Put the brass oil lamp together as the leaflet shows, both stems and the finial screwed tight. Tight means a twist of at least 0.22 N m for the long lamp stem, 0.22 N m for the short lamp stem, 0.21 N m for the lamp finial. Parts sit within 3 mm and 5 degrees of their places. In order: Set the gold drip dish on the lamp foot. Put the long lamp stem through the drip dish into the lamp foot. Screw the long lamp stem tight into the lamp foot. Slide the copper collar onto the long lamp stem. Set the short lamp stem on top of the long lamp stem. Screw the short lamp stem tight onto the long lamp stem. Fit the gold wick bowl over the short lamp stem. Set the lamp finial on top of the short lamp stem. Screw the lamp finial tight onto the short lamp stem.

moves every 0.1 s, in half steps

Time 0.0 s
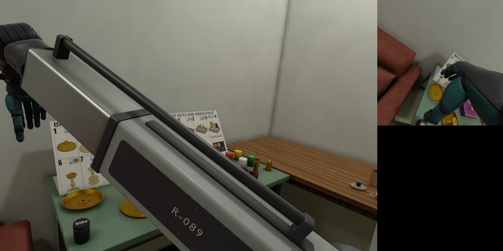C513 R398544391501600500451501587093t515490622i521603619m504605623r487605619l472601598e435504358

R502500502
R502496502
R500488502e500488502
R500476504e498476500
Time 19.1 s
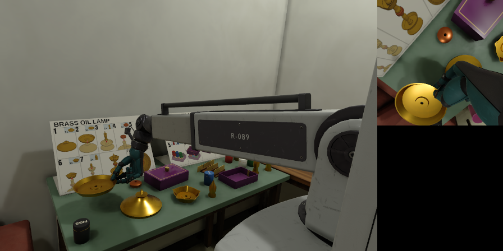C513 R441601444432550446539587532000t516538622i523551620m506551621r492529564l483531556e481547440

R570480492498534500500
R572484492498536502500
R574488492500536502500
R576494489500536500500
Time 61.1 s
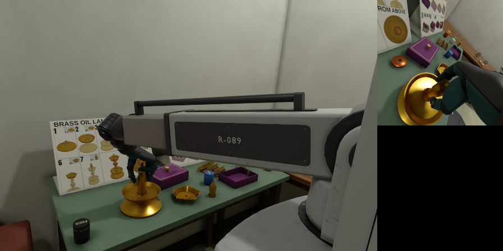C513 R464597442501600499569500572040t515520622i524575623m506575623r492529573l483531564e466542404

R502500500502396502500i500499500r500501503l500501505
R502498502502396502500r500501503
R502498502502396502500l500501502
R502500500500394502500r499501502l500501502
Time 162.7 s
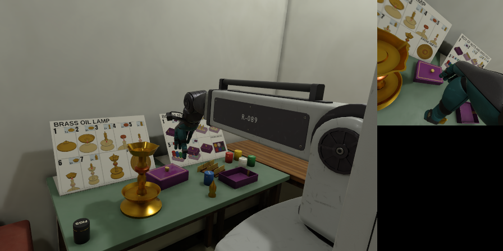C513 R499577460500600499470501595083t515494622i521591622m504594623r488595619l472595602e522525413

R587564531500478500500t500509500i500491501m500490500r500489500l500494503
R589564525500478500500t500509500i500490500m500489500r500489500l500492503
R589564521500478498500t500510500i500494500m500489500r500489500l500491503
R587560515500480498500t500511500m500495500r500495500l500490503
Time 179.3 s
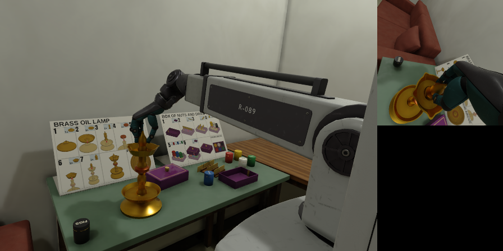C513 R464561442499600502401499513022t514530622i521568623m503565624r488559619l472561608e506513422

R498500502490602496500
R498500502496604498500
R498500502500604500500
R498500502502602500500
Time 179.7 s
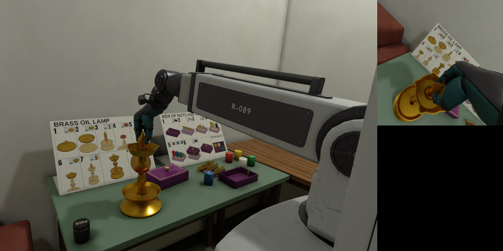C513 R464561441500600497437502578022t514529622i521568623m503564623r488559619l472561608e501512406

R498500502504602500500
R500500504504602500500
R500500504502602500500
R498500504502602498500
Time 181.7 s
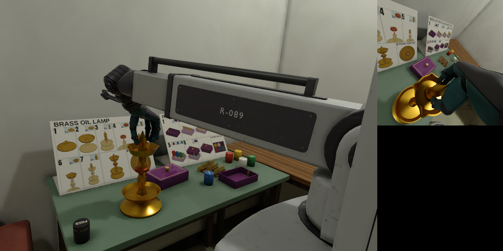C513 R464561442500600499547501588039t514520622i521574623m503574623r488573619l472575608e471512402

R502498500500394500500
R502500500502394502500
R502500502500394502500i500499500
R502500502500394502500
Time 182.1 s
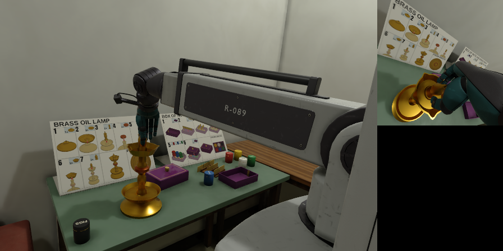C513 R464561442501600498471502596038t515521622i521574623m503574623r488574619l472576608e490512399

R502500502500394504500
R502500502500394504500
R500498504500394504500
R500498502502394504500
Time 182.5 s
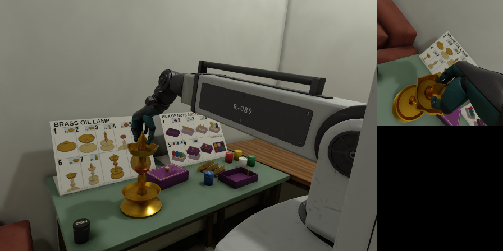C513 R464561441501600500412501548037t515521622i521573623m503574623r488574619l472576608e503512409

R502498502508394506500
R504500502512394508500
R502500500516394507500
R502500500518394505500
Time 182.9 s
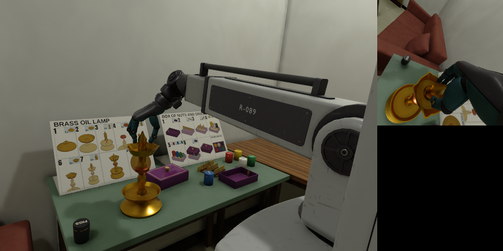C513 R464561441493599509404496472037t515521622i521573623m503574623r488574619l472576608e506513425

R502500502514394498500
R500500502508394490500
R498498504504394486500
R498498504501398484500t500501500i500499500m501498500r500498500l500498500
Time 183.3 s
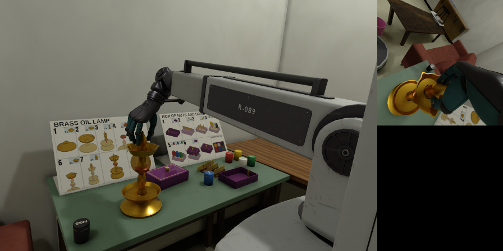C513 R464561442492599510451505413037t515521622i521573623m503574623r488574619l472576608e494511440

R500498502504416490500t500505500i500495500m501494500r500495500l500495500
R500498500508436496500t500508500i500492500m500491500r500491500l500492500
R502498500506464498500t500510501i500490500m500489500r500490500
Rt500510501i500497500m500494500r500495500l501494500
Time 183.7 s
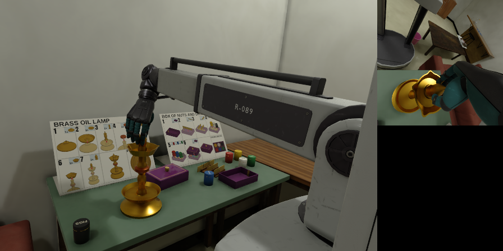C513 R464561441490599511488510401024t515527623i521568623m504565624r488564620l472568608e483509443

Rt500501499i500497499m500499499r500495500l501494500
Rt501506497i500494499m500498498
Rt501511495i499491498m500496498
Rt502513495i499490498m500495498
Rt502514496i499489498m500494499r500499500
Rm501494498r500498500l500499500
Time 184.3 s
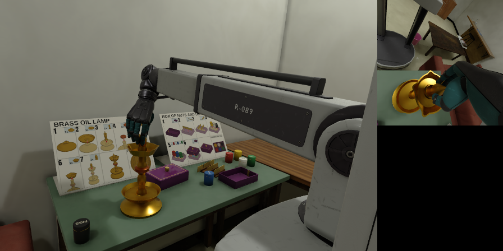C513 R464561441491599511488510401023t515529621i521568623m503565623r488561620l473562608e482509444

hold
hold
R500500504494530500500
R500500504488560500500
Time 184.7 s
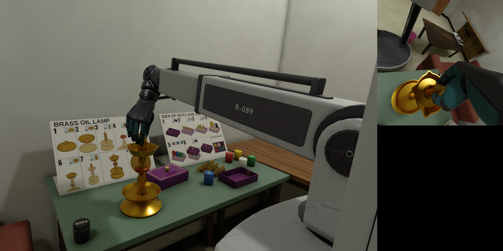C513 R464561442493599509474507404023t515529622i521568623m504566623r488559620l473561608e484510444

R502500502490582508500
R502500502497596516500
R502500500497600516500
R500500502492602512500
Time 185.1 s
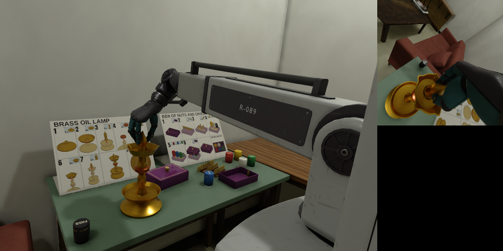C513 R464561441492599510418499442022t515529622i521568623m504566623r488559620l473561608e499512436

R500500502486602506500
R498500504482602501500
R498500504482602497500
R498500504484602495500
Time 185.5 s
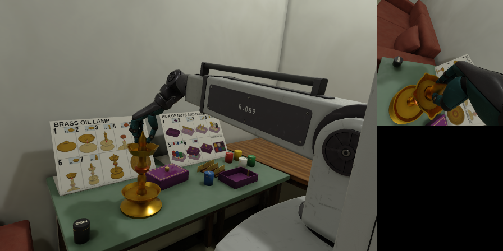C513 R464561441499600502401498514022t515529622i521568623m504566623r488559620l473561608e506513421

R498500504490602496500
R500500504496602498500
R500502502500600500500
R500502502502602500500
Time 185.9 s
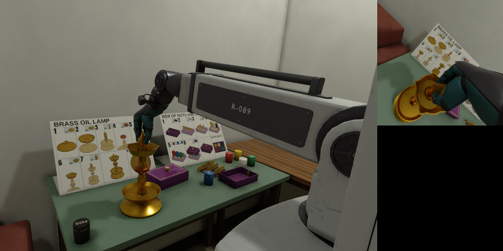C513 R464561442500600498437502578022t515529622i521567623m504565623r488559620l473561608e501512406

R500500502502602500500
R500500502502602498500
R500502504502602498500
R500500504502602498500
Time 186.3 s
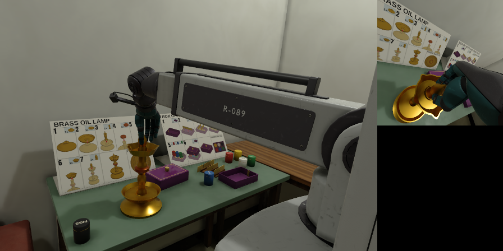C513 R464561442499600499507501600023t515528622i521567623m504565623r488559620l473561608e487512398

R502500504500602498500
R502500504500602498500t502514495m500496499
R502500502502602504500
R502500502506602510500
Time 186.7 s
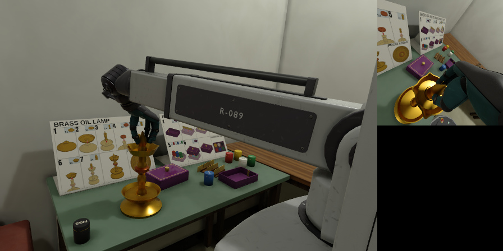C513 R464561442496600503573501568023t514528622i521566623m504565623r488559620l473561608e469512402

R504500502506602514500
R504500502507598516500t502512497i500494499m500497499
R502500502502584514500t501504499i500498500m500499500
R502500502500562512500t501500500i500501500m500501500
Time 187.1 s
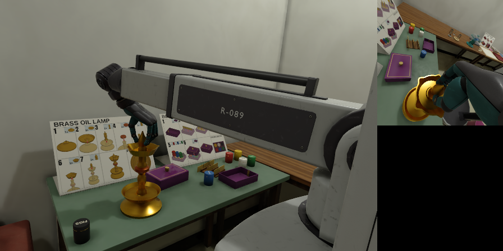C513 R464561442490599512599509509024t512527622i521566623m504565623r488559620l473561608e461511412

R502500502498524504500t502500500i500501500r500501500l500501500
R500500502498486496500t502500500i500501500m500500499r500502500l500502500
R500500504496444488500t502500500i500502500m500501500l500502500
R500500504493410482500t501498500i500505500m500503500r500504500l500504500
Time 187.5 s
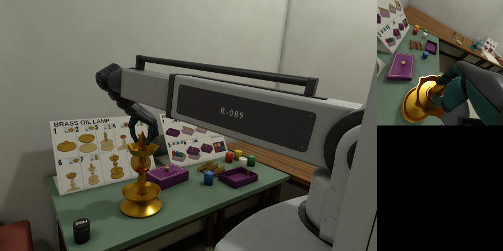C513 R464561442492599509595505529028t514525622i521568623m504567623r488561620l473563608e461511412

R498500502491396480500t501494500i500508500m500507500r500508500l500509500
R500500502489394482500i500506500r500509500l500511500
R502500504494394488500t501497500i500502499r500509500
R502500502498394496500t501500500r500507500
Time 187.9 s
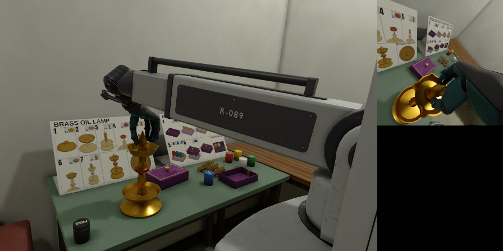C513 R464561442500600499547500588039t515520622i521574623m504573623r488571620l473575608e471512402

R502500500500394500500l500502500
R502500500500394502500t500501500
R502500502500394502500
R502500502500394502500
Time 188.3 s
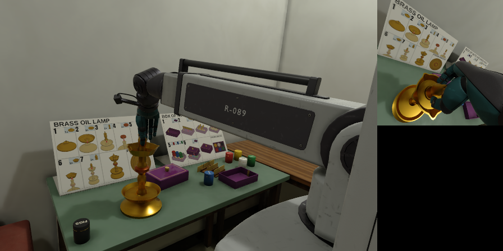C513 R464561442501600498472502596038t515521622i521574623m504574623r488574620l473576607e490512399

R502500502500394502500
R502498502500394502500
R502498504500392504500
R502500502502392504500
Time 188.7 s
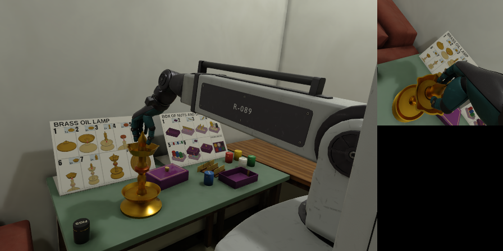C513 R464561442501600500412501548038t515521622i521574623m504574623r488574620l473576607e503512410

R502500502508394506500
R502500500512394510500
R504500500516394507500
R502500502518394505500
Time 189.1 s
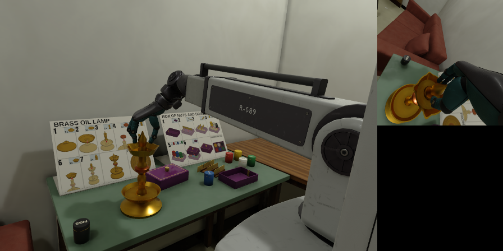C513 R464561441493599509404496473038t515521622i521574623m504574623r488574620l473576607e506513425

R502500502514394498500
R500500502508392490500
R500498502504394486500
R498498504501398484500t500502500i500499500m500498500r500498500l500498500
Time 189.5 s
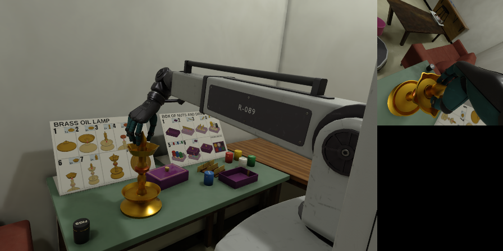C513 R464561441492599510451505413038t515521622i521574623m504574623r488574620l473576607e494511440

R500498502506414490500t500506500i500496500m500495500r500494500l500494500
R500498502508436496500t500509500i500493500m500492500r500491500l500491500
R502498500506464498500t500511500i500490500m500490500r500490500
Rt500509500i500489499m500495500r500494500l500494500
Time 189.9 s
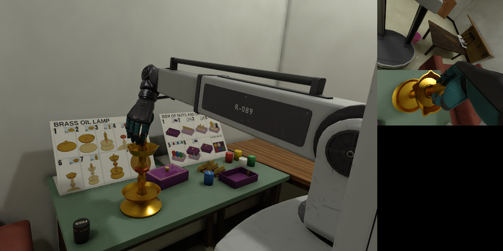C513 R464561441490599512488510401024t515528623i521568623m504566623r488564620l473567608e483510443

Rt500502499i500499500m500500499l500497500
Rt501508497i500498499m500499499
Rt501513494i500495498m500497498
Rt501514495i499493499
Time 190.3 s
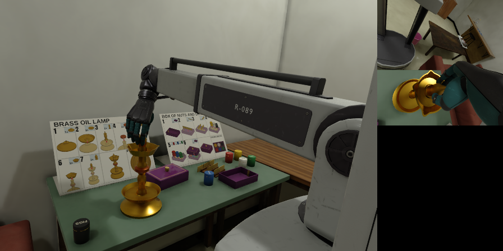C513 R464561442491599511488510401023t515529622i521569623m504567623r488563620l473565608e482509443

Rt501514495i499491498m501494498r500499500l500499500
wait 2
Rm500495499r500499500
R502498502498504500500
R500498502494530500500
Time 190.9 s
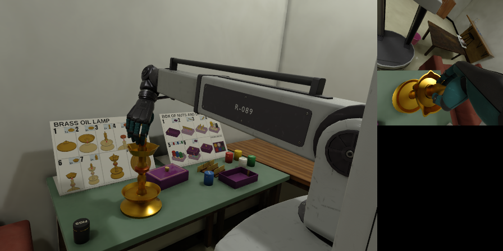C513 R464561442491599510484509402023t515530622i521568623m504566623r488561620l473564608e482510444

R500500502488558500500
R500500500490580508500
R502500500497594516500
R502500500497600516500
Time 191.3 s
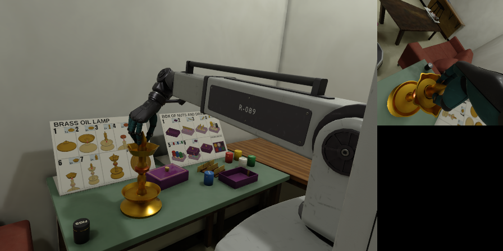C513 R464561442491599510430501429022t515530621i521568623m504567623r488561620l473564608e495512439

R500500500492600512500
R498500502486600506500
R496500504482600501500
R496500504482600497500
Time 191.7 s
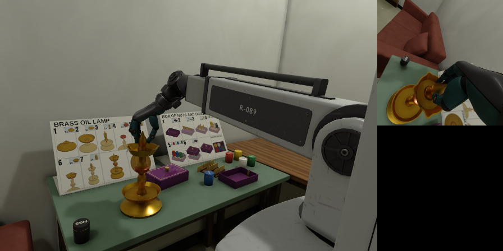C513 R464561441496600504400496495022t515530621i521568623m504566623r488561620l473564608e506513425

R496500504484602495500
R498500504490602494500
R498500504496600496500
R498502504500602498500
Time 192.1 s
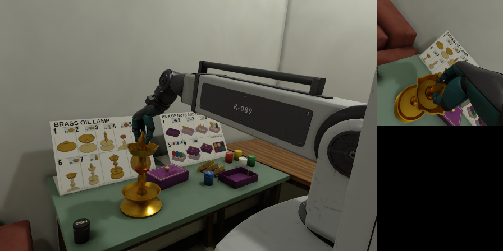C513 R464561441500600497424502565022t515530621i521568623m504566623r488561620l473564608e503512410

R500502504502602500500
R500500504504600498500
R500500504502602498500
R500500506502602498500
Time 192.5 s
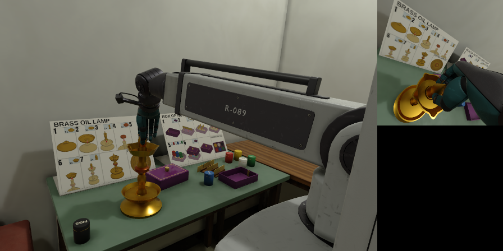C513 R464561441499600498489502599022t515529621i521568623m504566623r488561620l473564608e491512399

R502500506502602496500
R502500506502602496500
R502500506500602498500
R502500504504602504500
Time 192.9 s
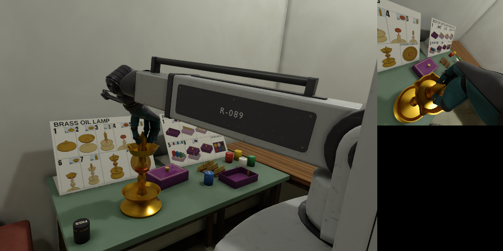C513 R464561441498600500560501580022t514529621i521567622m504565623r488561620l473564608e473512401

R504500504506602508500
R504500502506602512500
R504500502507600516500t502511497i500495499m500497499
R504500502504582514500t501504499i500499500m500499500
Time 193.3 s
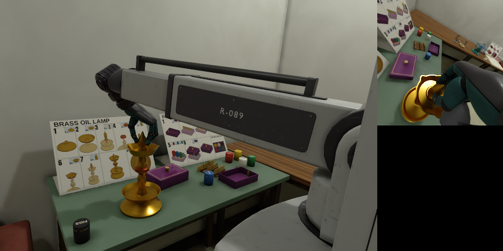C513 R464561442490599511598507521023t514528622i521567622m504565623r488561620l473564608e462511410

R504500502502560512500t501500500i500501500m500501500
R502500504500524504500t501500500r500501500l500501500
R502500504498486496500t501500500i500501500m500501500r500502500l500502500
R500500504496444486500t501500499i500502500m500501500
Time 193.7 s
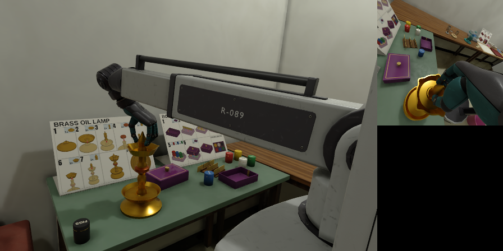C513 R464561442490599512599508514027t514526622i521568623m504567623r488563620l473565608e461511414

R500500504493412480500t501498499i500504500m500503500r500504500l500504500
R500500502491396480500t500495499i500506500m500507500r500507500l500506500
R500498502489394482500t500495500r500509500l500509500
R500498502494394488500t500497501r500508500
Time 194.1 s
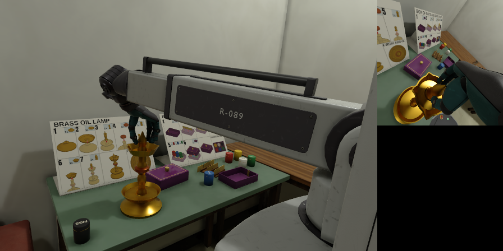C513 R464561442499600500564501577037t514521621i521574623m504573623r488571620l472573608e467512404

R500500504498394496500i500500501
R502500502500394500500l500502500
R502500500500392500500t501501500i500499500
R504500500500392502500
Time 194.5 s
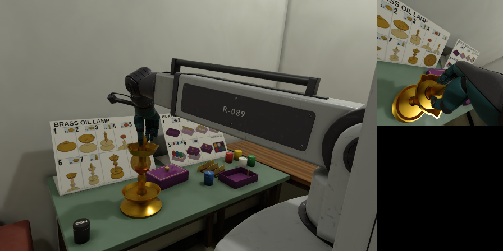C513 R464562441501600498490502599038t515521622i521573623m504574623r488574620l472576607e485512398

R502500502500394502500
R502498504500396502500
R502498504500394502500
R502500504500392504500
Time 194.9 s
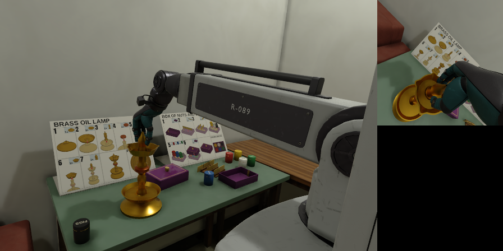C513 R464561441502600499423502564037t515521622i521573623m504574623r488574620l472576607e500512406

R502500502502394504500
R502500502508394506500
R502500502514392510500
R504500500516394507500
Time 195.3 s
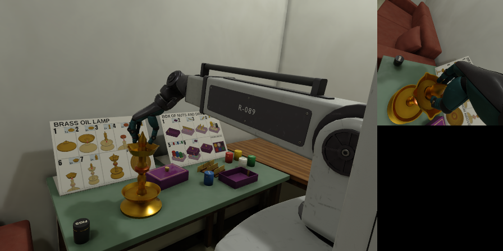C513 R464561441496600507400496491037t515521622i521573623m504574623r488574620l472576607e506513421

R504500500518394503500
R502500502514394498500
R500500504508394492500
R498500504504394486500
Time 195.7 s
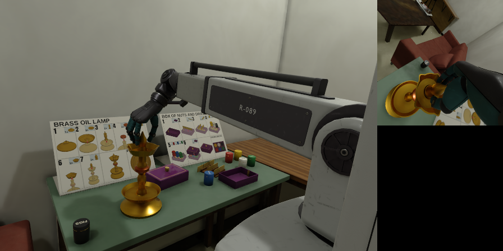C513 R464561441491599511435502424037t515521622i521573623m504574623r488574620l472576607e499512436

R498498504503396484500t500502500i500499500m500498500r500497500l500498500
R500498502506414488500t500505500i500496500m500494500r500494500l500494500
R500498500508436496500t500508500i500492500m500491500r500491500l500491500
R502498500506464498500t500510500i500490500m500490500r500490500
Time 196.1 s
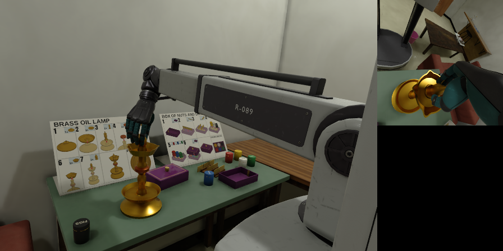C513 R464561441490599511486510402026t515527622i521569623m503567623r488567620l472569608e484510443

Rt500510500i500490499m500494500r500494500l500494500
Rt500502499i500498499m501499499r500496500l500495500
Rt500508497i500496499m501498498
Rt501513495i499493499m501496498
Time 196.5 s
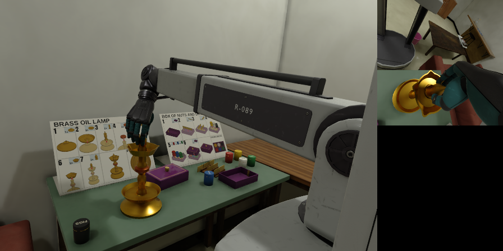C513 R464561441491599512488510401024t515528622i521568623m504567623r488561620l472563608e482510443

Rt501514495i499491498m500495498
Rt501515495i499489498m500493498r500499500l500499500
Rr500498500
Rl500499500
hold
R500500502498504500500
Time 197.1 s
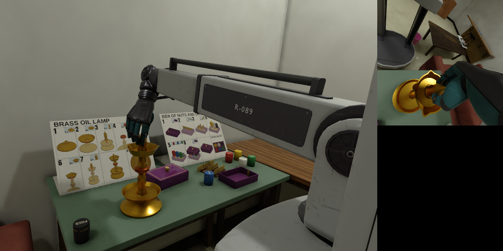C513 R464561441491599511487510401023t515529622i521567623m503566623r488559620l472562608e482510443

R500500502494528500500
R500500504488558500500
R502500502490580508500
R502500500497594516500
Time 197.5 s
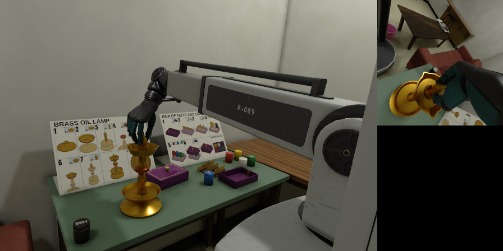C513 R464561442493599509445503417023t515529622i521568623m503566623r488559620l472562608e490511443

R502500500497600516500
R500500502492600512500
R498500502488600506500
R498500504482600501500
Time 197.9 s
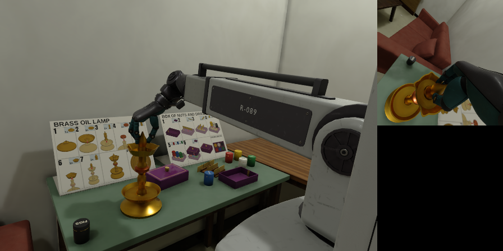C513 R464561441494600507403496476022t514529621i521568623m503566623r488559620l472562608e505513428

R496500504482602497500
R496502504484602495500
R498502504490602496500
R500502504496602498500
